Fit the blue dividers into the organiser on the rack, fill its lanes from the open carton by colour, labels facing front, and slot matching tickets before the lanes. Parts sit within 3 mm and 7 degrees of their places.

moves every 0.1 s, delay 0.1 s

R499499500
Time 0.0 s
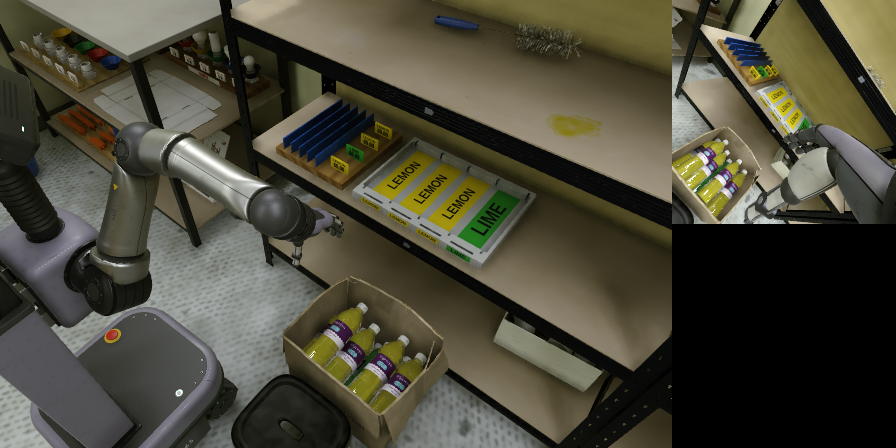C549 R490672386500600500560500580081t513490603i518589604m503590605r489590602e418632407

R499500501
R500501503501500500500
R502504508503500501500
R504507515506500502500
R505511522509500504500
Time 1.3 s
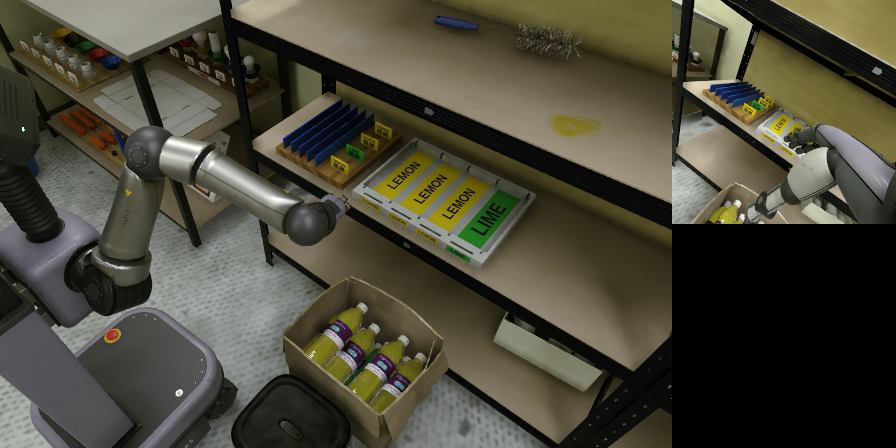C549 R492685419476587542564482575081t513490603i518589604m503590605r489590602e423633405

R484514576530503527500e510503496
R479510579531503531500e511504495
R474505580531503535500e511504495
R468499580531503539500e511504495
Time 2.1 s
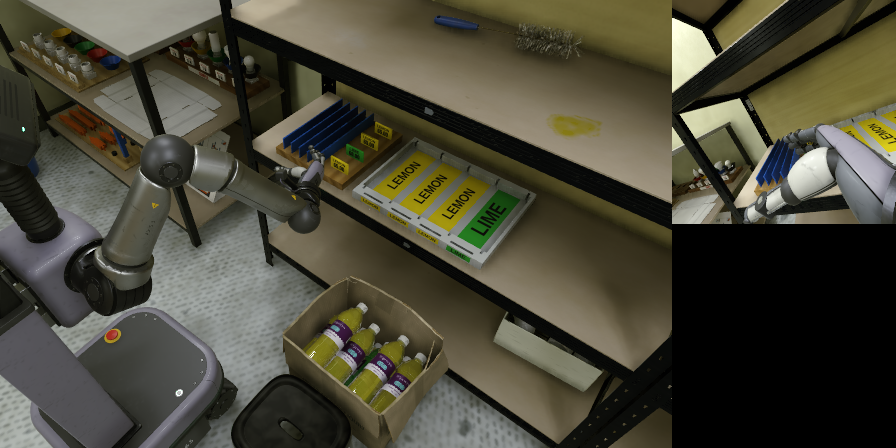C549 R473684469439504579579497561081t513490603i518589604m503590605r489590602e429636402

R449468560526495557500e509503493
R449465552525494559500e510504492
R455466544523495562500e513505491
R465470534522498565500e517508490
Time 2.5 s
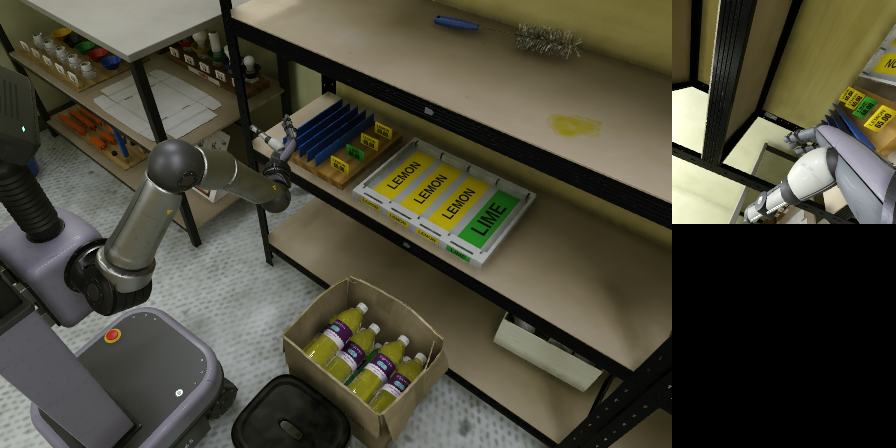C549 R459673486449452571571523567081t513490603i518589604m503590605r489590602e432636401

R477478524519502568500e521511488
R489490515515505570500e525515487
R497503507511507569500e527518485
R500514500507508568500e528521484
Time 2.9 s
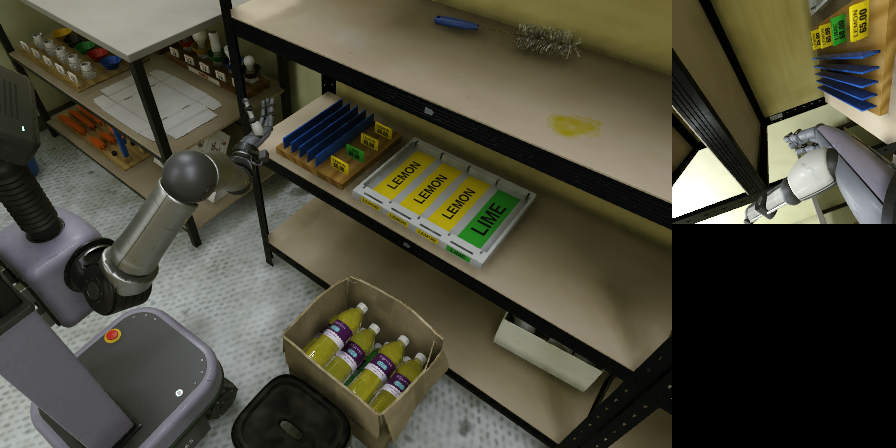C549 R454665493502418557543552574081t513490603i518589604m503590605r489590602e438640397

R498522495503507566500e527522483
R493525492501506564500e526522481
R486526489499504561500e523522481
R479524486498502558500e521522480
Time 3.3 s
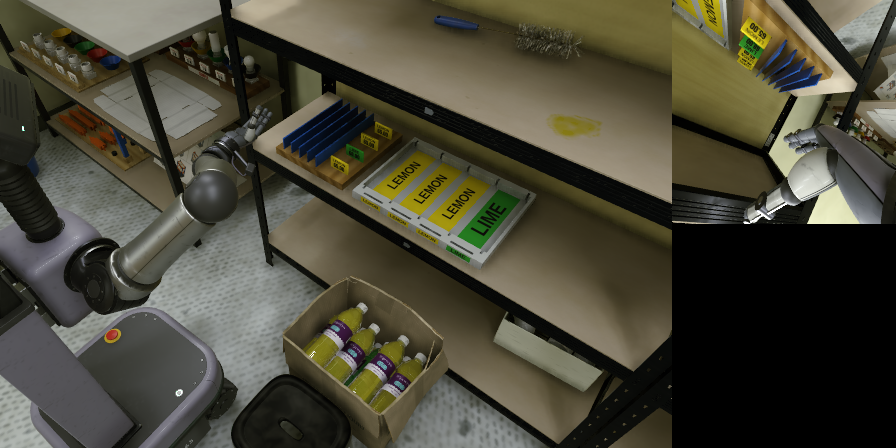C549 R456674491567445550498566575081t513490603i518589604m503590605r489590602e448648391

R472521484498499555500e520522479
R467516482498497552500e518522478
R463511480498496549500e516521478
R461506479497495546500e514520478
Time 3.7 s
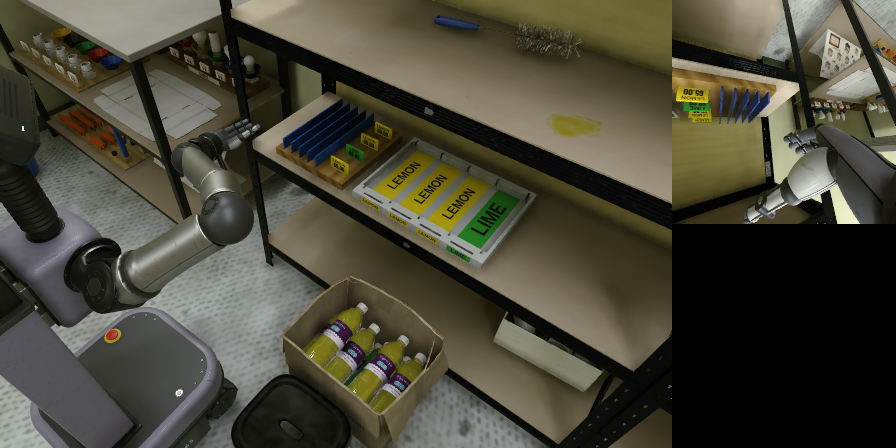C549 R448681486585487552464557573081t513490603i518589604m503590605r489590602e453653386

R460502478497494543500e512519479
R461498477498494539500e510518480
R462495476498494535500e508517480
R465492476498494531500e507516481
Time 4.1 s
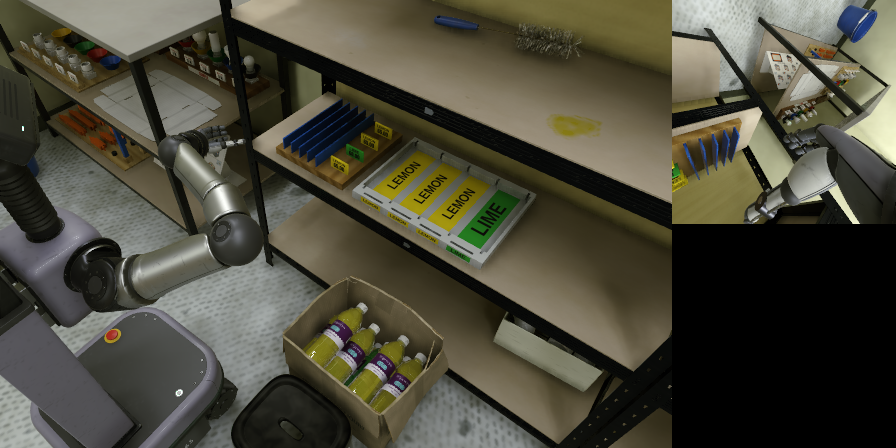C549 R436683479577528557437535569081t513490603i518589604m503590605r489590602e457660379

R467490477498494528500e505513483
R470490478499494524500e505513484
R474490480499495521500e504511486
R477491482499495518500e503510487
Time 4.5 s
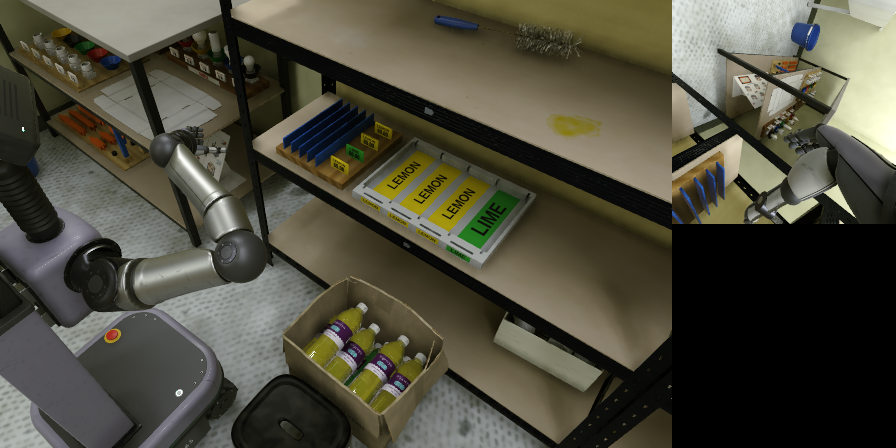C549 R424681471560552561424513564081t513490603i518589604m503590605r489590602e459665372

R482492485499496515500e502508489
R485493487499497511500e502507492
R489495491500497508500e501505494
R492496494500498505500
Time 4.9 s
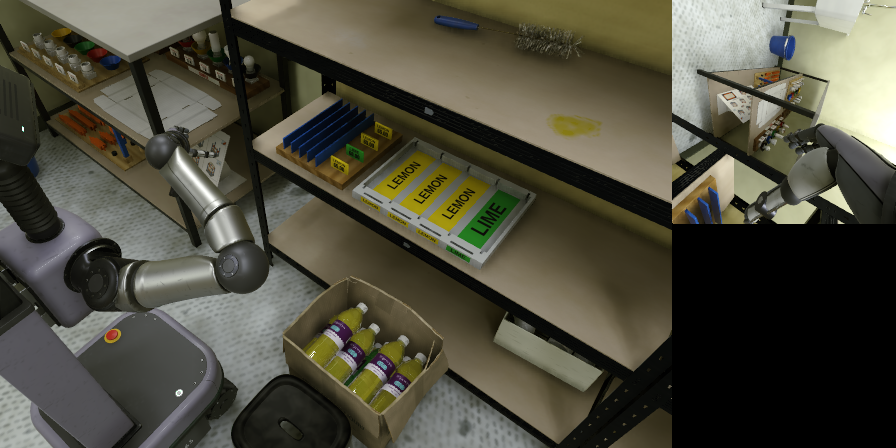C549 R418679467549560563420502560081t513490603i518589604m503590605r489590602e460667369

hold
hold
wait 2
R500500500
R500504500e500505500
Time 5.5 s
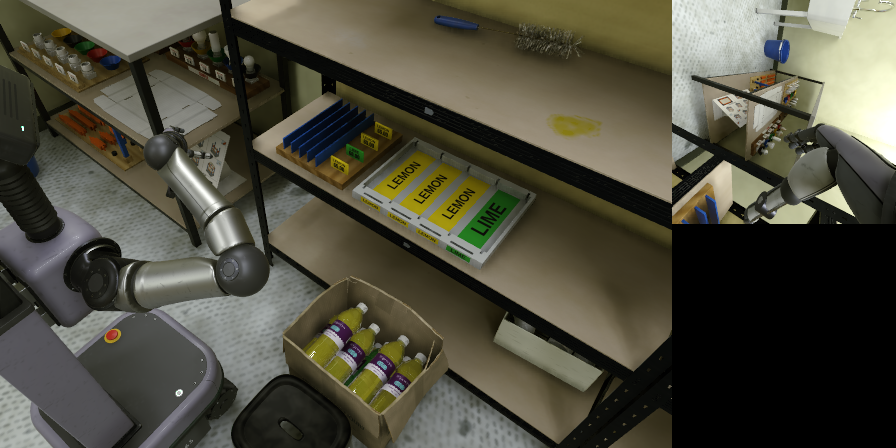C549 R417678466547561564420500559081t513490603i518589604m503590605r489590602e460668369

R500512500e500512500
R499521501e500519500
R499529501e500525500
R499529501e500527500
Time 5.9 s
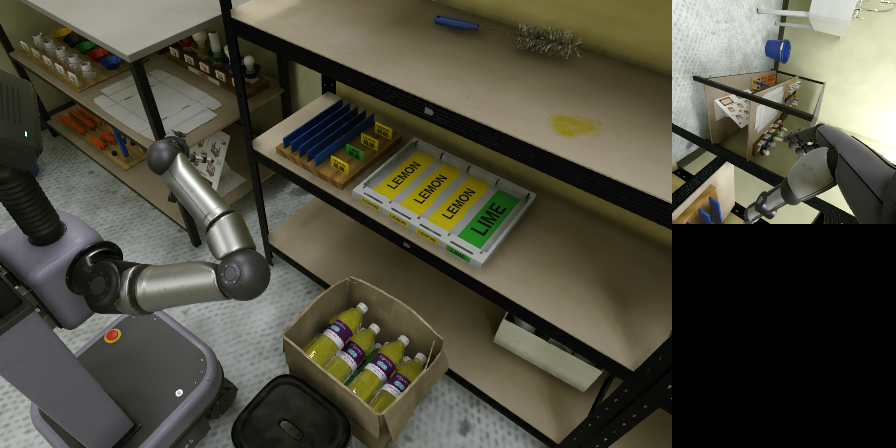C549 R417684466547561563420500560081t513490603i518589604m503590605r489590602e460673368

R499529500e500528500
R499527500e500527500
R499526500e500527500
R499526500e500527500
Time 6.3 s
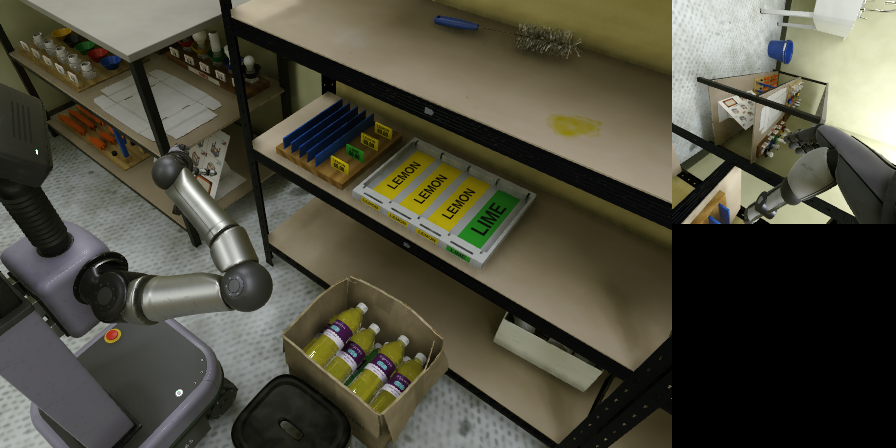C549 R417693466547561564420500560081t513490603i518589604m503590605r489590602e460681368

R500526500e500527500
R500524500e500525500
R500520501e499523500
R499513501e499518501
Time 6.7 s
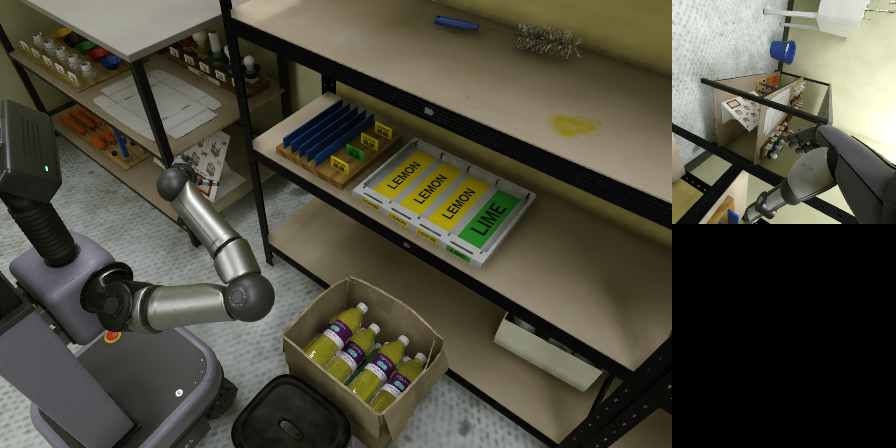C549 R417701466547561564420500560081t513490603i518589604m503590605r489590602e460690368

hold
hold
hold
hold
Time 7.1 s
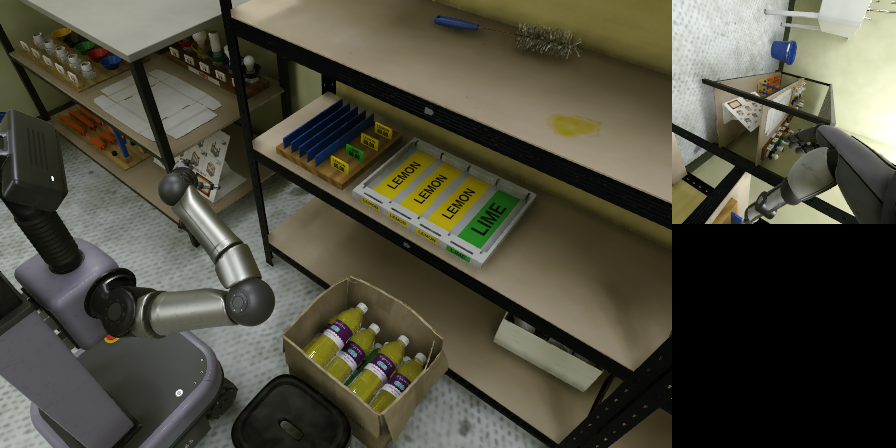C549 R417703466547561564420500560081t513490603i518589604m503590605r489590602e460692369

B502500500
B508500499
B519499498
B531498497
B543498495
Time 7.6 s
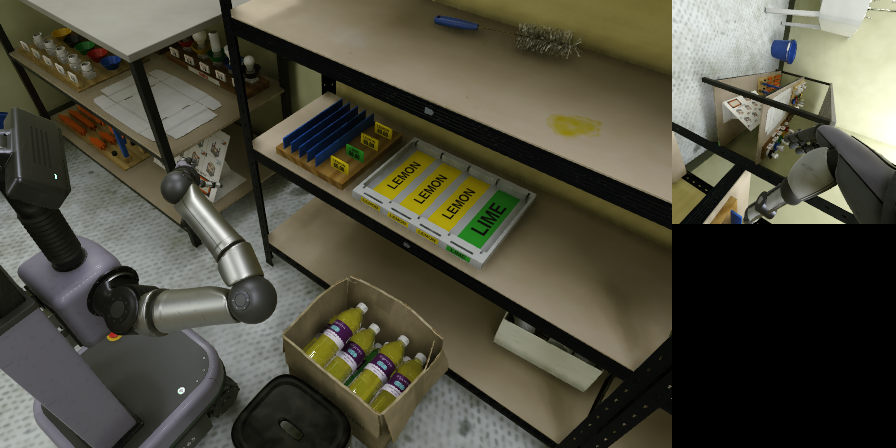C549 R419703468547561564420500560081t513490603i518589604m503590605r489590602e462692371

B552498494
B558497494
B563497494
R500500500 B567496493
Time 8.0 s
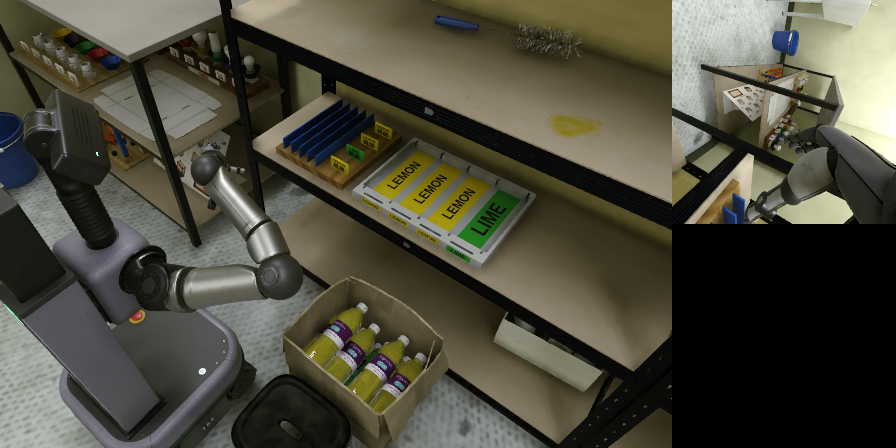C549 R436703486548561563421500561081t513490603i518589604m503590605r489590602e479692390

B568497492
B567497492
B563497493
B558497494
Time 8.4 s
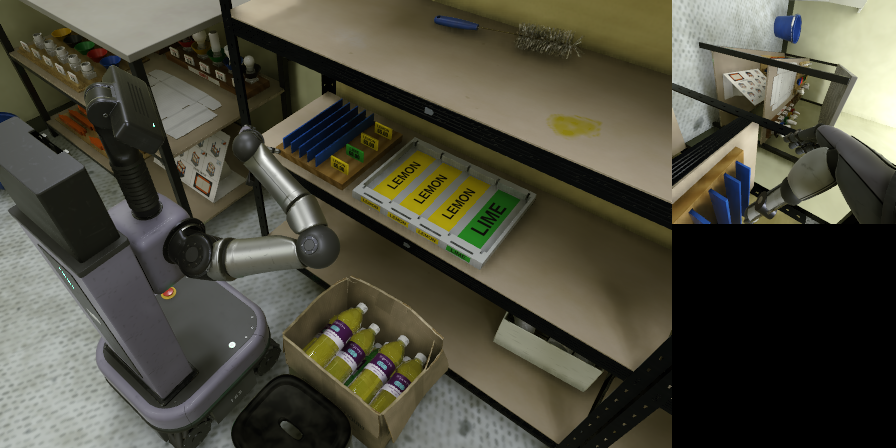C549 R457703506550561561422500563081t513490603i518589604m503590605r489590602e497692409

B551497495
B542498495
B532499496
B521499498
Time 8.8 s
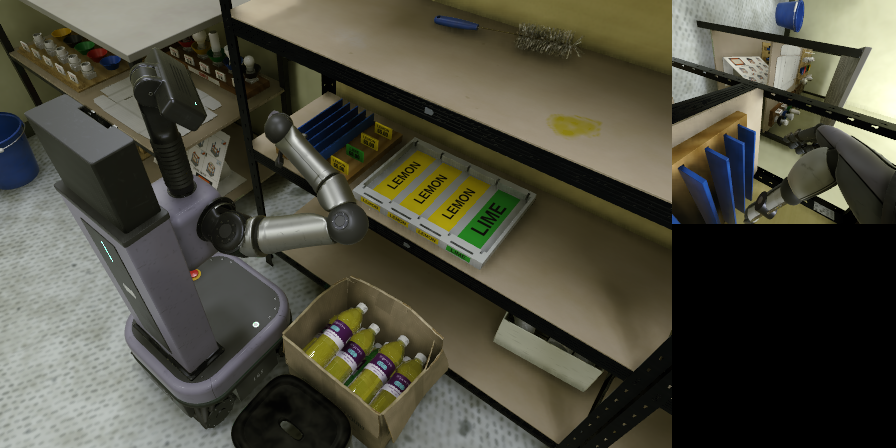C549 R472703520550562561423500564081t513490603i518589604m503590605r489590602e509692421

hold
hold
hold
hold
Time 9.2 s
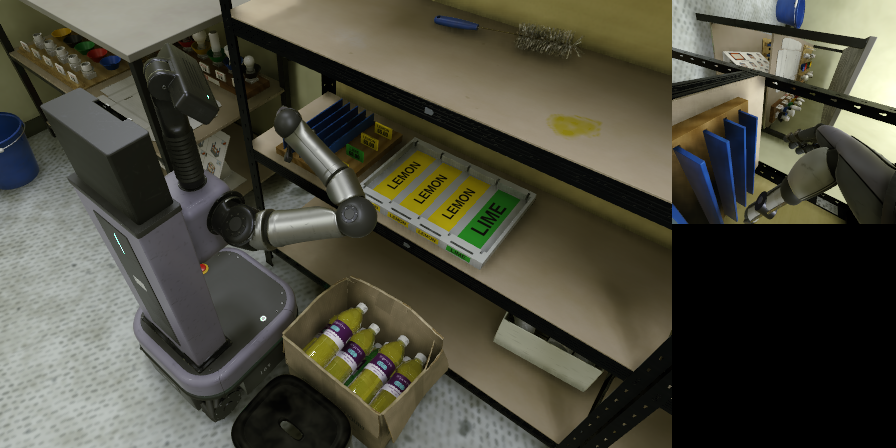C549 R474703522551561561423500564081t513490603i518589604m503590605r489590602e511692423

hold
hold
hold
R505507520497500502500t500507501i500493501m500492500r500493500
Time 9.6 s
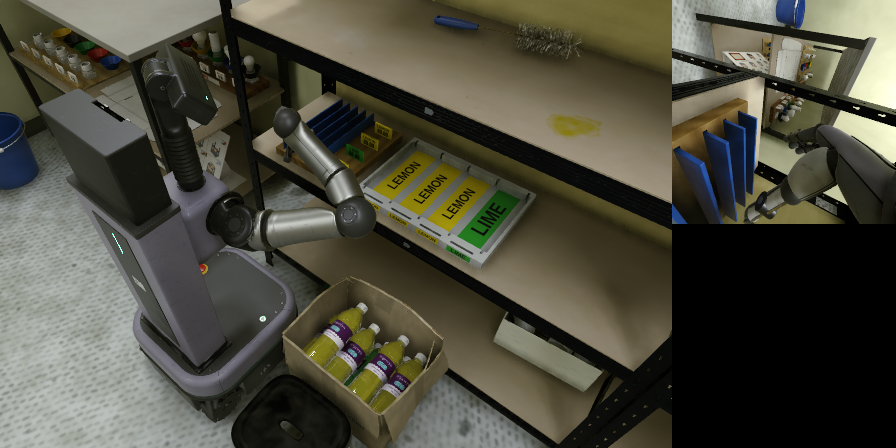C549 R474703522551561561423500564081t513490603i518589604m503590605r489590602e511692423

R510514540494500505500t500512501i500488501m500488500r500488500
R515520557491500507500t500512501i500487501m500488500r500488500
R517523563490500508500t500512500i500489500m500488500r500488500
R517523564490500508500t500512500i500489500m500488500r500488500
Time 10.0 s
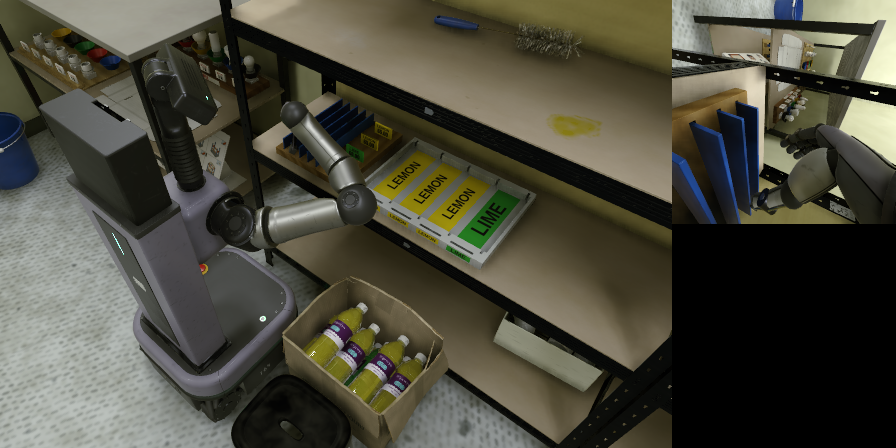C549 R478708537546569555423500564060t513503605i518575606m503576605r490576602e512690435

R516522561491500507500t500512500i500490500m500488500r500488500
R511517544494500505500t500512500i500489500m500488500r500488500
R506509525t500511500i500488500m500488500r500488500
Rt500510500i500487500m500488500r500488500
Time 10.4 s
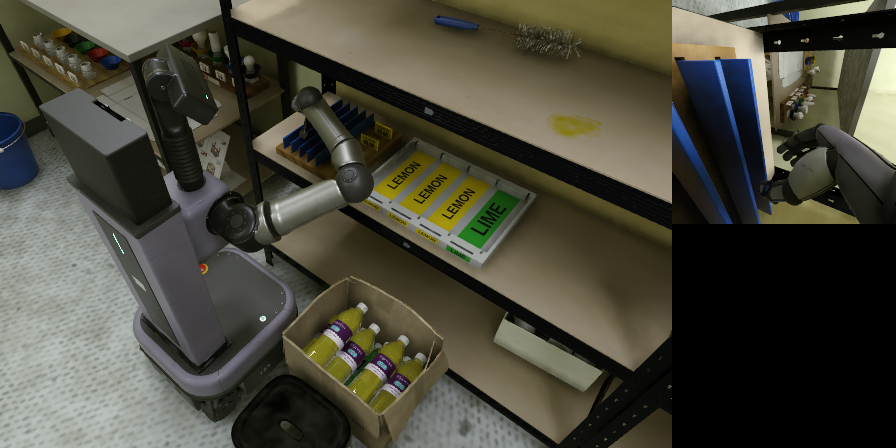C549 R482714551542576549423500564035t513515605i518563606m503563605r490563602e511691448

Rt500509500i500494500m500495500r500495500
Rt500504500i500495500m500495500r500495500
Rm500499500r500498500
Rt501508498i500493498m500496499
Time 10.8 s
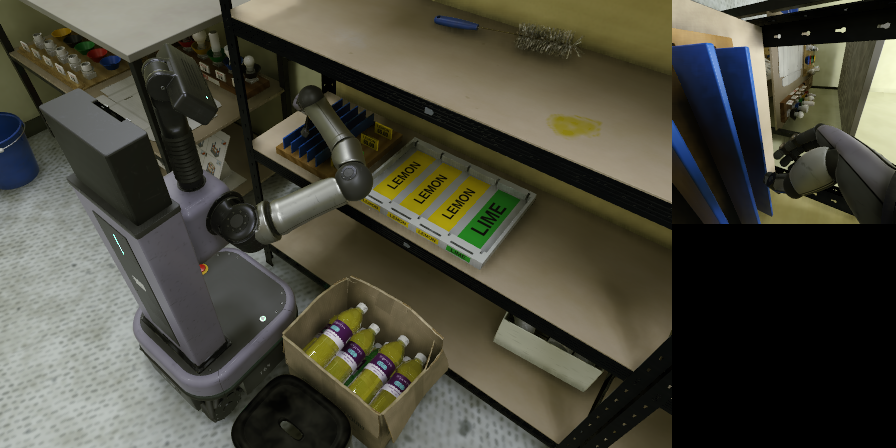C549 R483715553541577549423500564017t513524605i518554606m503554606r490554602e511691450

Rt500502500i500499500m500499500
R498499500i500501500
hold
hold
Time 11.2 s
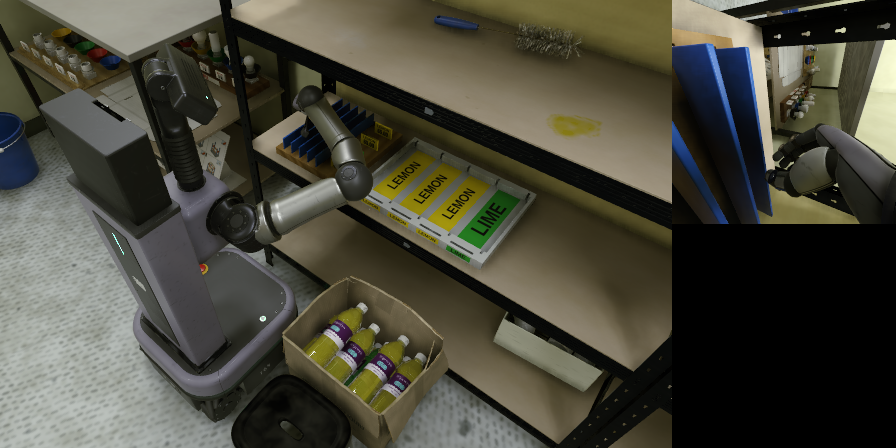C549 R482715553541577549423500564014t513526605i518552605m503553605r490553602e510691450

R499499500
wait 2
R501505501
R502511502
R503516504499501500500
R503517504
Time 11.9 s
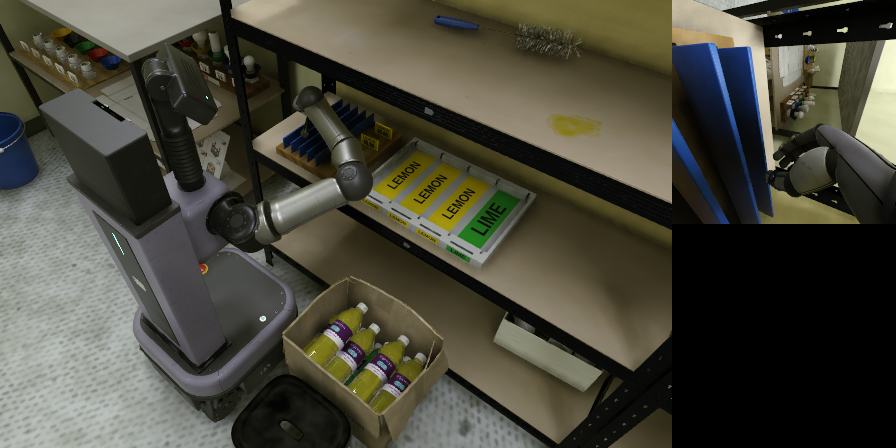C549 R483716553541577549423500564014t513526605i518553605m503553605r490553602e511691450

R502512503
hold
hold
Rt500505500i500495500m500495500r500495500
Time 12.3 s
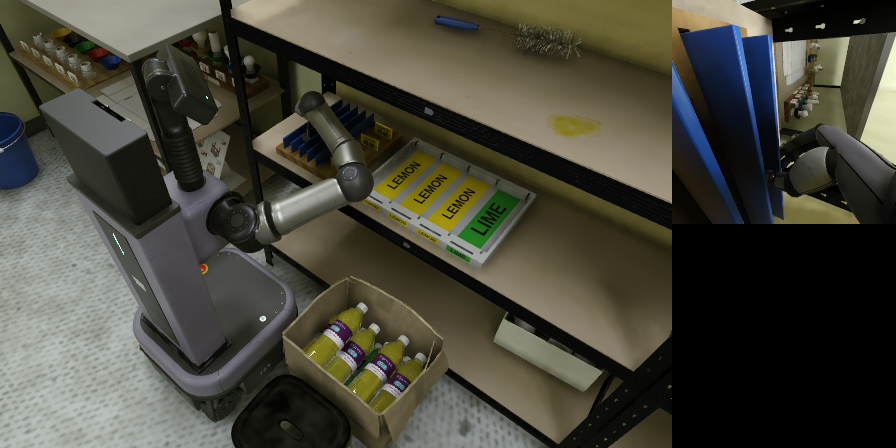C549 R484720554542577548424500565014t513526605i518553605m503553605r490553602e511693451

Rt500506500
Rt500506500i500494500m500494500r500494500
Rt500506500i500494500m500494500r500494500
Rt500506500i500494500m500494500r500494500
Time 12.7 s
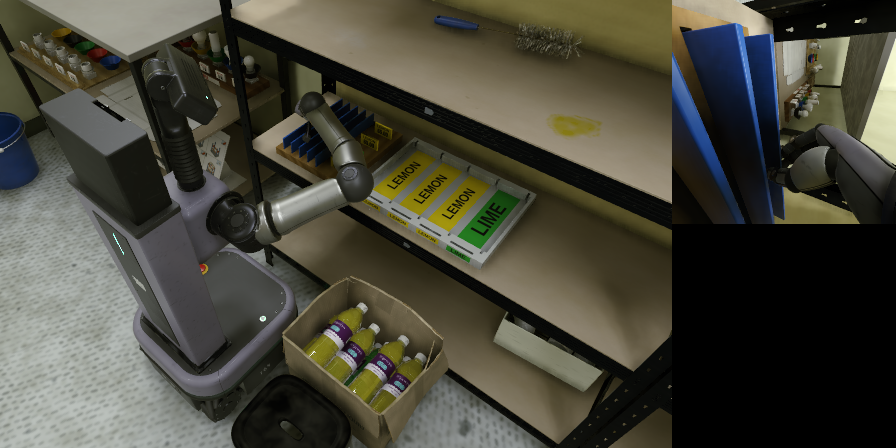C549 R484721554542577548424500565004t513531605i518547606m503547606r489548603e511693451

Rt500504499i500498499m500499499r500494500
Rt501508497i500496498m500499498
Rt501509496i499496497
Ri500498498
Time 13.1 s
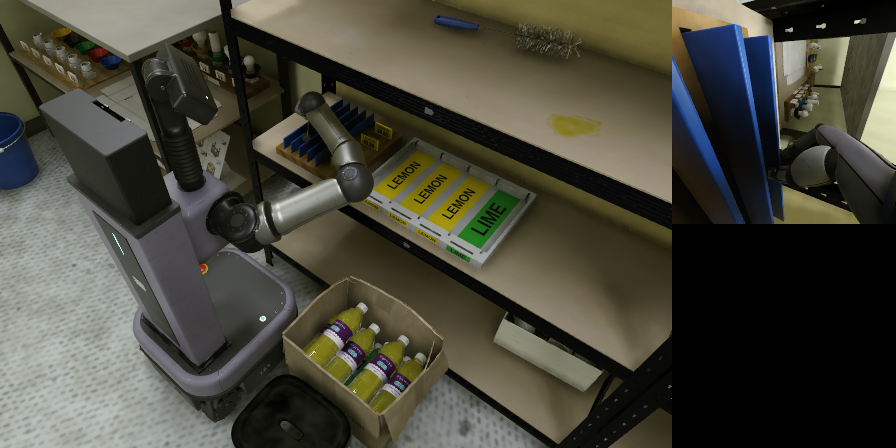C549 R484720554542577548424500565001t513531605i518545606m503546605r489541603e511693450

Ri500497498
R499497500t501507497i500496498
R499486500
R499473500
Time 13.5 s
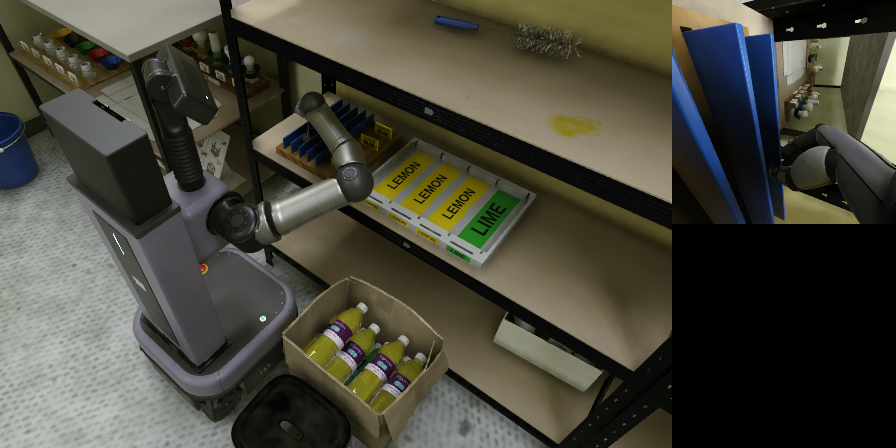C549 R484721554542577548424500565001t513533604i518547606m503547605r489541603e511693451

R499463500
R502459498e496490501
R512463490
R525471480
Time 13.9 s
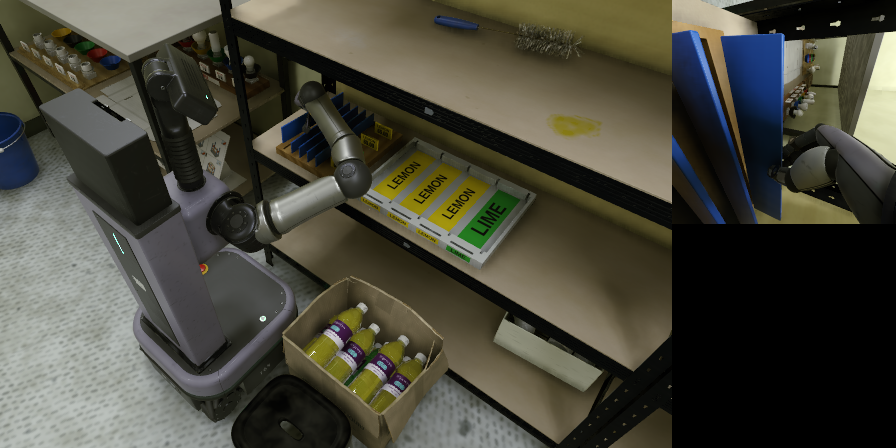C549 R484709554542577548424500565001t513533604i518546606m503547605r489541603e510689451

R538481470
R547490463
R551496460
R553499459
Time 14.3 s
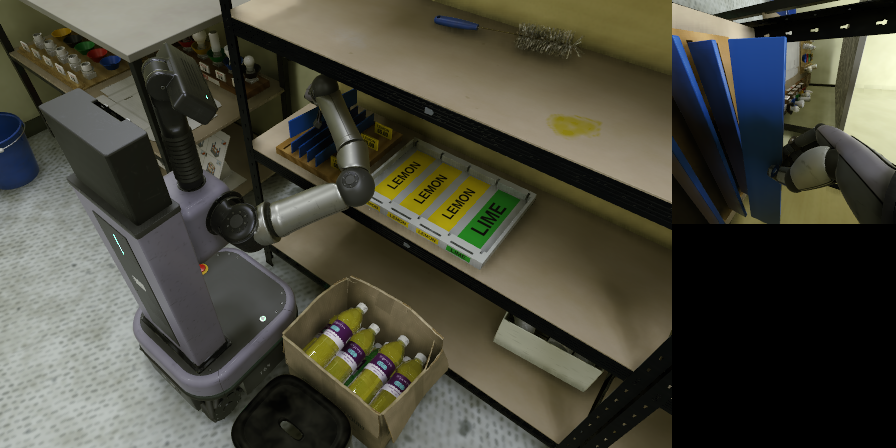C549 R496704544542577548424500565001t513533604i518547606m503547605r489541603e512692440

R554499458
R554499458
R554499458
R554499458
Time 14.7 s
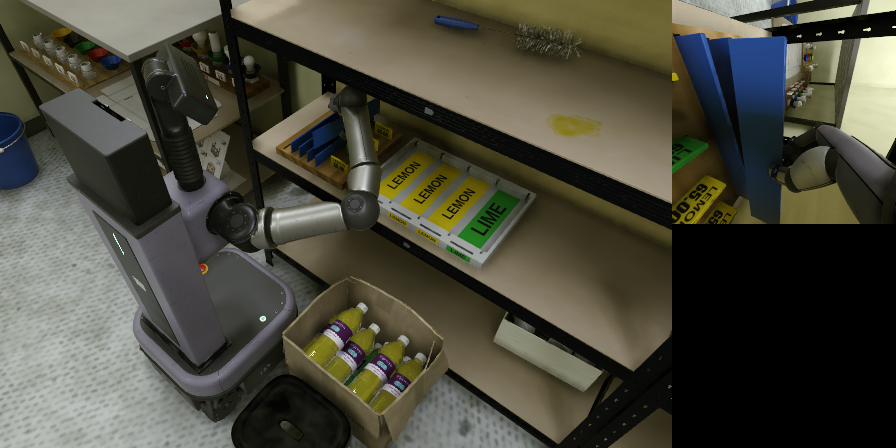C549 R512704532542577549424500565001t513533604i518547606m503547605r489541603e514697430

R554499458
R553500459
R550505461t500506499i499494498m500497499
R544512466
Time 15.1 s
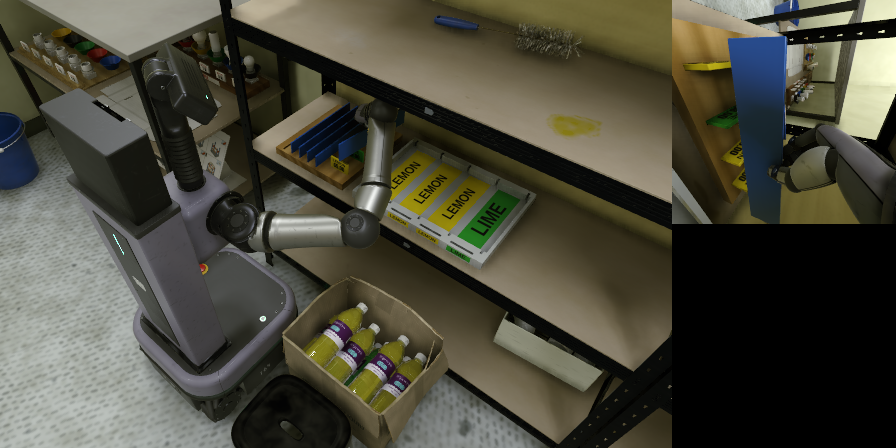C549 R531704517541577549424500565001t513533604i518547606m503547605r489541603e513702419

R530523476
R517530487
R506525495
hold
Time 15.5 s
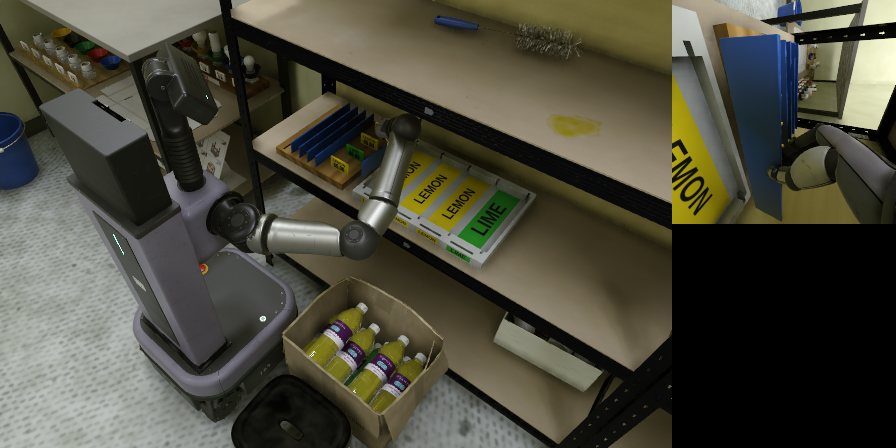C549 R541711510541577548424500565001t513532605i517546605m503546605r489541603e512705415

hold
hold
hold
hold
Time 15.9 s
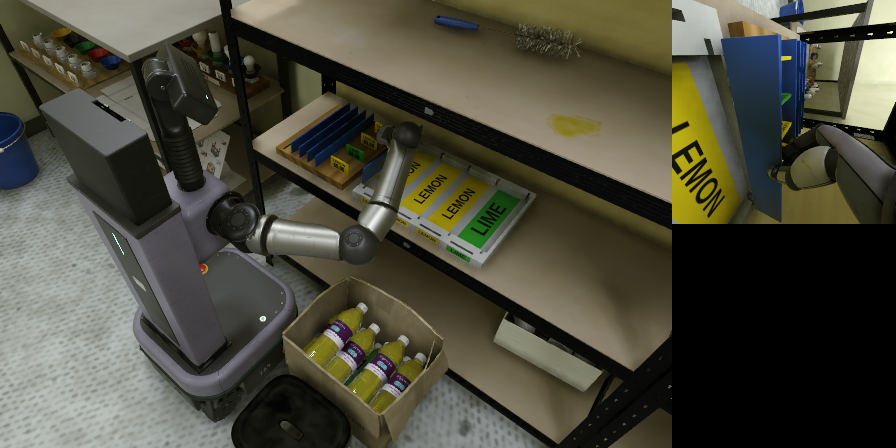C549 R541713510542577548424500565001t513532605i517546605m503546605r489541603e512706414

R499501498501499499500
R498503497502498499500
R498504498
R498503500500498500500
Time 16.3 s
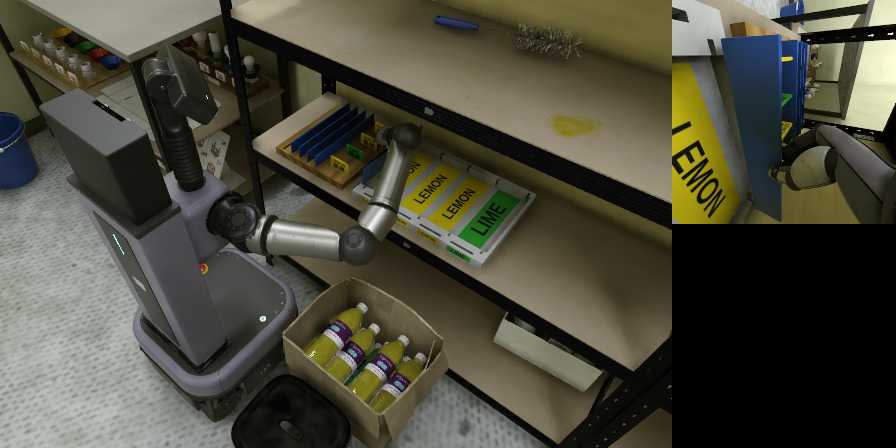C549 R541714509542576550423500564001t513532605i517546605m503546605r489541603e512707413

R498502502499498501500
R499501502499498501500
R499501502499498501500
Re502504504
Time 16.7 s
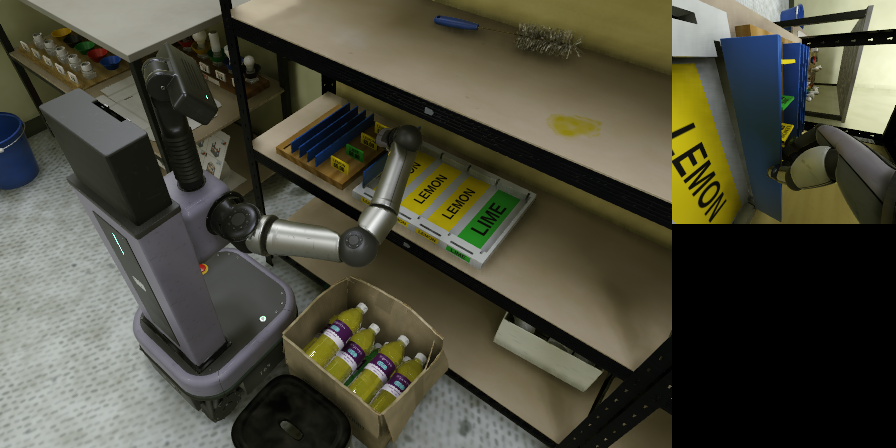C549 R541715509540577550422500562001t513532605i517546605m503546605r489541603e512706414

R500500501
R503500500499501500500
R503500500499500500500
R503500500499499500500
